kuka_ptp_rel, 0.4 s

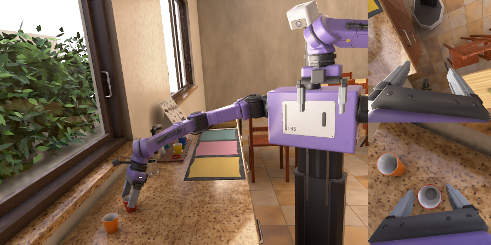R joints 76 50 102 52 -89 -74 -132, 689 -510 48, 40 -17 -90, -39 -92 0, 80. L joints 146 32 69 97 96 121 -163, 411 107 375, 0 0 -100, 0 100 0, 94. Torso joints 790. Base. Camera 1218 272 543, -74 -63 -23, -63 77 -10

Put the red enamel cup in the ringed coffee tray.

R: PTP_REL {A1 -0.56, A2 0.40, A3 -0.11, A4 0.74, A5 -0.55, A6 1.30, A7 -0.35}
